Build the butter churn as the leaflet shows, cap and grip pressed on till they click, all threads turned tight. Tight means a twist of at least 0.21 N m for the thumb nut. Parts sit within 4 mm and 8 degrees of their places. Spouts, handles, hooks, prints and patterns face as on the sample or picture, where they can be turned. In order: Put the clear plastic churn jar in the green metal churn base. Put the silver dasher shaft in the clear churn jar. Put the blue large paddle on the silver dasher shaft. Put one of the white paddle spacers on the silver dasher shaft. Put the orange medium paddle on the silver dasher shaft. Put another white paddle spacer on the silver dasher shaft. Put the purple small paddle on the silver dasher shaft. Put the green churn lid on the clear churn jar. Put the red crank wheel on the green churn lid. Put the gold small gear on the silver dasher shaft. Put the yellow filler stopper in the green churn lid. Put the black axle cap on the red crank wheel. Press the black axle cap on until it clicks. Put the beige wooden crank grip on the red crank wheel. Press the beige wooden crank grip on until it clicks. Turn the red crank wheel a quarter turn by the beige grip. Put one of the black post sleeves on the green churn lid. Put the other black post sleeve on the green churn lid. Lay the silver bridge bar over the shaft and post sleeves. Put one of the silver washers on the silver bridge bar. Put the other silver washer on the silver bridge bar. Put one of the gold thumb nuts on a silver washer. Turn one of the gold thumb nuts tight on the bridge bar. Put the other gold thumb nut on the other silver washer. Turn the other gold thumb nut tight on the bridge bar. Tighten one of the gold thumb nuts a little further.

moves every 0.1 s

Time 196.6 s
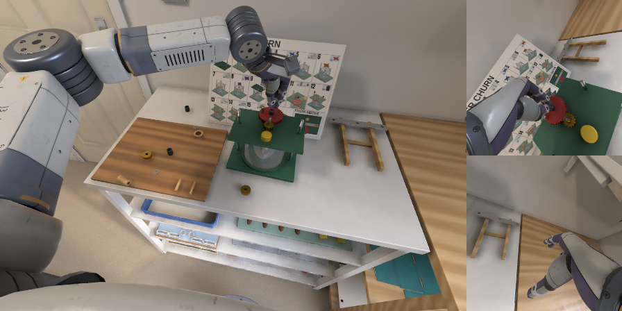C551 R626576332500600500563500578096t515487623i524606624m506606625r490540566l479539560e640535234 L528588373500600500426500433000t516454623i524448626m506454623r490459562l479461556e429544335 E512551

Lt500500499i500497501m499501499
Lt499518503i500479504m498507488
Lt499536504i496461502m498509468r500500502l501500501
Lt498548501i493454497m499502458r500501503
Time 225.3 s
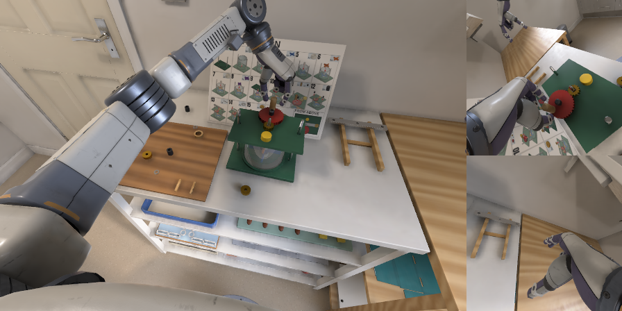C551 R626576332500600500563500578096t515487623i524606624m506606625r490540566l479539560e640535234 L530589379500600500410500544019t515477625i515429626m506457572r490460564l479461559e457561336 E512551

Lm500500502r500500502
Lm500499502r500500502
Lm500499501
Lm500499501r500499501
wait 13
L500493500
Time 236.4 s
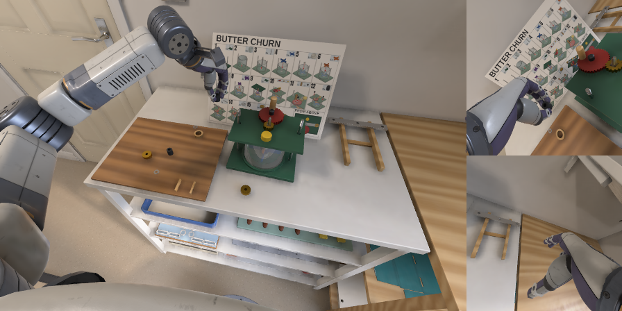C551 R626576332500600500563500578096t515487623i524606624m506606625r490540566l479539560e640535234 L490587382500600500442500419009t515464625i524439625m506441626r490457556l478459551e407567326 E512551

L537476459
L532483465
L523492474
L514499484
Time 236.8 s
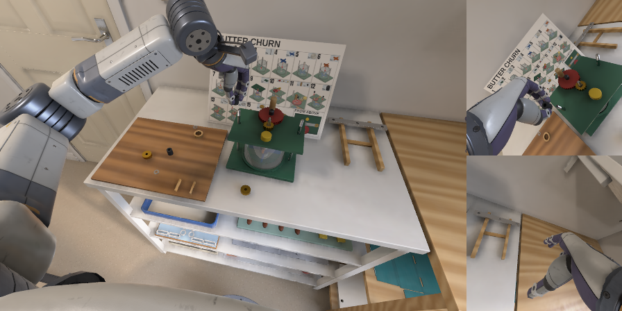C551 R626576332500600500563500578096t515487623i524606624m506606625r490540566l479539560e640535234 L502580368499600500442500419009t515464625i524439625m506441626r490457556l478459551e413564330 E512551

Lt501489496
hold
hold
L500500500
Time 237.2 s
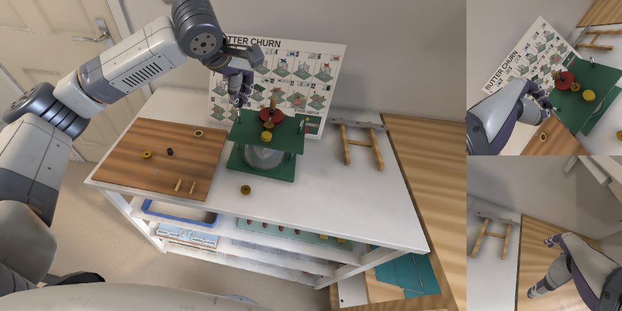C551 R626576332500600500563500578096t515487623i524606624m506606625r490540566l479539560e640535234 L504581366500600500442500419009t515464624i524439625m506441626r490457556l478459551e414564330 E512551

Lt500493498i499504499m500505498
hold
hold
hold
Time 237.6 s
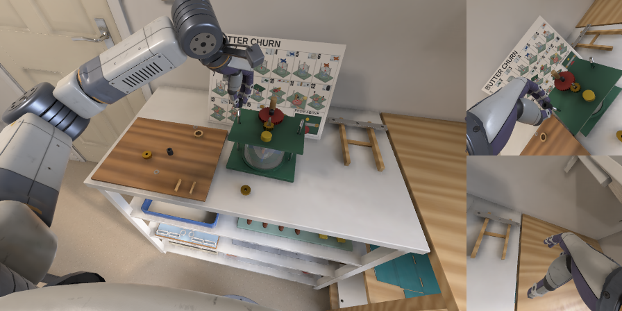C551 R626576332500600500563500578096t515487623i524606624m506606625r490540566l479539560e640535234 L504581366500600500442500419010t515465624i524439625m506441626r490457556l478459551e414564330 E512551

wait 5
L500505500
L500511500
L499513500
L499509500
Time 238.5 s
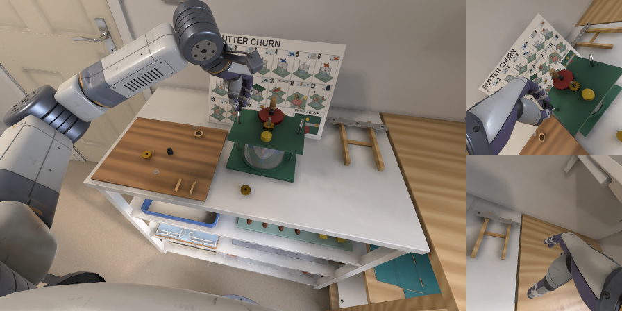C551 R626576332500600500563500578096t515487623i524606624m506606625r490540566l479539560e640535234 L504584366500600500442500419010t515465624i524439625m506441626r490457556l478459551e414566329 E512551

L500505500
hold
hold
hold
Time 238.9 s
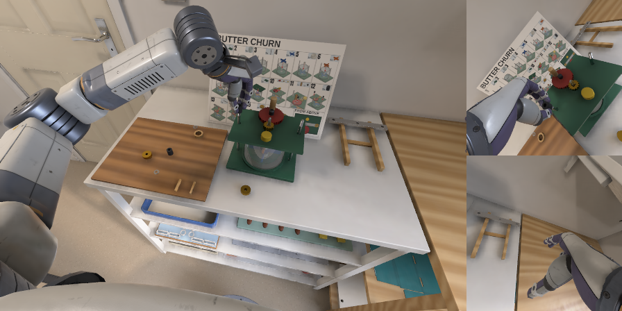C551 R626576332500600500563500578096t515487623i524606624m506606625r490540566l479539560e640535234 L504585366500600500442500419010t515465624i524439625m506441626r490457556l478459551e414566329 E512551

hold
hold
L500507500t501493498
L500515500
L499522500
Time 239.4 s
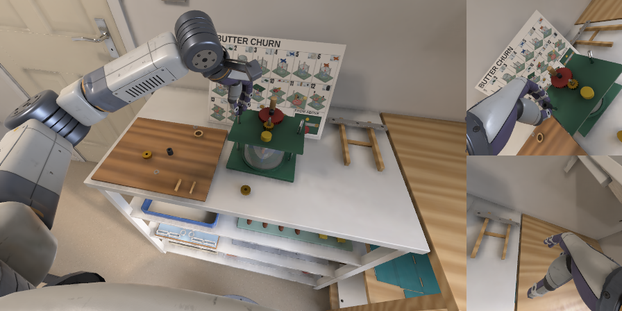C551 R626576332500600500563500578096t515487623i524606624m506606625r490540566l479539560e640535234 L504588366500600500442500419010t516465624i524439625m506441626r490457556l478459551e413568329 E512551

L499523500
L500519500
L500514499t500494499i499503499m500503499
Lt500498500i500501500m500501500
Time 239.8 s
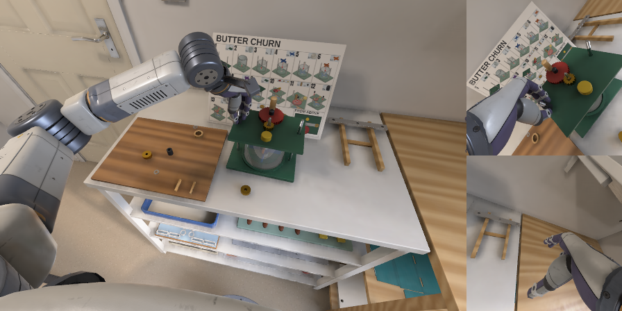C551 R626576332500600500563500578096t515487623i524606624m506606625r490540566l479539560e640535234 L504595366500600500442500419010t516465625i524439625m506441626r490457556l478459551e412571327 E512551

Lt500501500i500499500m500499500
L500500500t500503500i500497500m500497500
Lt500505500i500495500m500495500
Lt500510499i500490499m500489499r500502503l500501502
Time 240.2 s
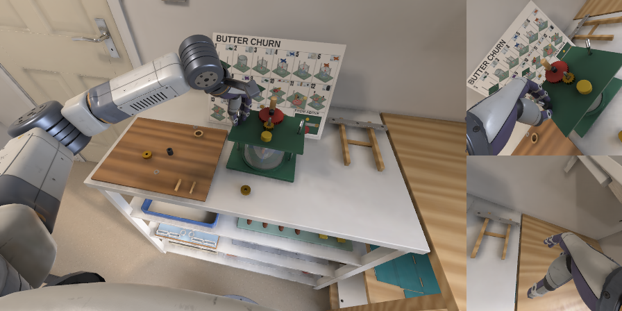C551 R626576332500600500563500578096t515487623i524606624m506606625r490540566l479539560e640535234 L504596366500600500442500419016t516468625i524436625m506438626r490457556l478459551e412572327 E512551

Lt500508500i500493500m500492500r500503504l500502505
L500500500i500498500r500502506l500501504
Lt499502500
Lm500501500l501500502
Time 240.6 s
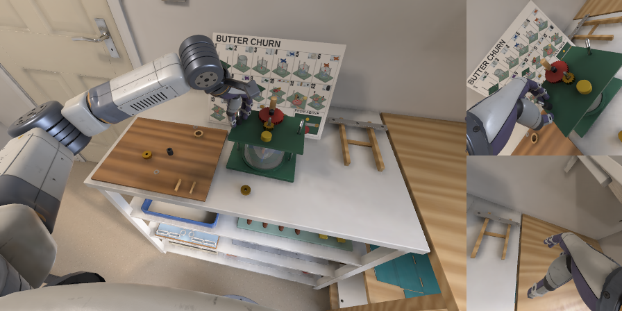C551 R626576332500600500563500578096t515487623i524606624m506606625r490540566l479539560e640535234 L504596366500600500442500419031t515475625i524430625m506430626r490460561l478460556e412572327 E512551

Lr500500502
Lr500500502l500500502
Lr500500502l500500502
Lr500500502
Lr500500502
Ll501500501
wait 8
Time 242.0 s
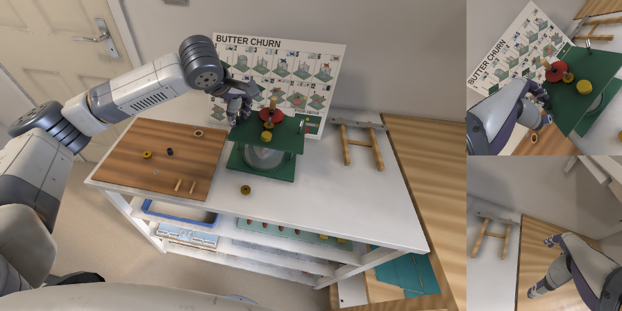C551 R626576332500600500563500578096t515487623i524606624m506606625r490540566l479539560e640535234 L504596366500600500442500419030t515476624i524431625m506431626r490460566l479460559e412572327 E512551

L500492500
L500482500t500501500i500499500m500499500
L498471500e501483504
L494466499
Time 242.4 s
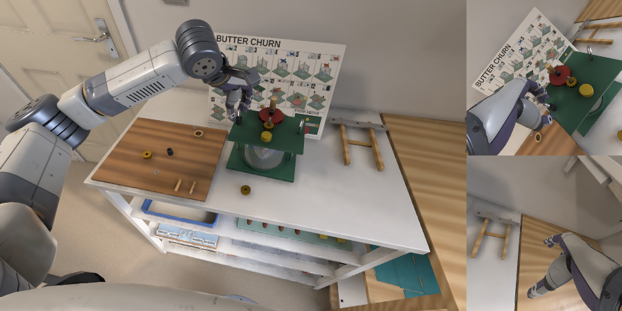C551 R626576332500600500563500578096t515487623i524606624m506606625r490540566l479539560e640536234 L503588366500600500442500419031t515476624i524430625m506430626r490460566l479460559e413569328 E512551

L486472499
L476485499
L464501499
L455515499
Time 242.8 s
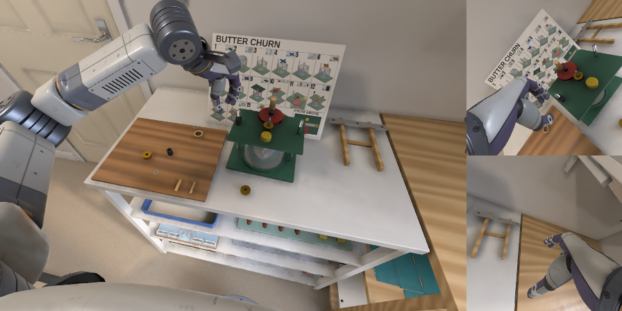C551 R626576332500600500563500578096t515487623i524606624m506606625r490540566l479539560e640536234 L493584366500600500442500419031t515476624i524430625m506430626r490460566l479460559e406565326 E512551

L449527498
L449533497
L451537497
L452540498
